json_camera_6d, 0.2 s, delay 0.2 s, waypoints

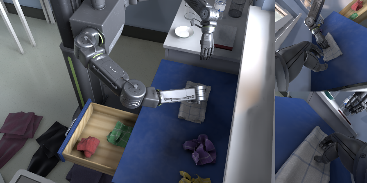R 288 37 1376, 5 60 80, 32 -77 55, 33, tips 13 17 104, 18 62 105, 3 62 105, -11 63 102, -23 64 92. L 331 -186 1387, 2 68 73, 13 -73 67, 29, tips 13 -19 104, 18 -60 105, 3 -61 105, -11 -60 102, -24 -62 92. Base. Camera 1217, -3 -64 -77
{"right": {"position": [0.288, 0.037, 1.376], "rotation": [-0.945, -0.233, 0.228, 0.323, -0.767, 0.555], "gripper": 0.033, "thumb": [0.013, 0.017, 0.104], "index": [0.018, 0.062, 0.105], "middle": [0.003, 0.062, 0.105], "ring": [-0.011, 0.063, 0.102], "little": [-0.023, 0.064, 0.092]}, "left": {"position": [0.331, -0.186, 1.387], "rotation": [-0.992, -0.078, 0.101, 0.126, -0.729, 0.672], "gripper": 0.029, "thumb": [0.013, -0.019, 0.104], "index": [0.018, -0.060, 0.105], "middle": [0.003, -0.061, 0.105], "ring": [-0.011, -0.060, 0.102], "little": [-0.024, -0.062, 0.092]}, "base": [0.000, 0.000, 0.000]}

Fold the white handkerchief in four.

{"right": {"position": [0.289, 0.039, 1.379], "rotation": [-0.945, -0.234, 0.228, 0.323, -0.766, 0.555], "gripper": 0.033, "thumb": [0.013, 0.017, 0.104], "index": [0.018, 0.062, 0.105], "middle": [0.004, 0.062, 0.105], "ring": [-0.011, 0.063, 0.102], "little": [-0.023, 0.064, 0.092]}, "left": {"position": [0.331, -0.187, 1.387], "rotation": [-0.993, -0.069, 0.093, 0.114, -0.731, 0.673], "gripper": 0.029, "thumb": [0.013, -0.018, 0.104], "index": [0.018, -0.061, 0.105], "middle": [0.003, -0.061, 0.105], "ring": [-0.011, -0.060, 0.102], "little": [-0.024, -0.061, 0.093]}, "base": [0.000, 0.000, 0.000]}
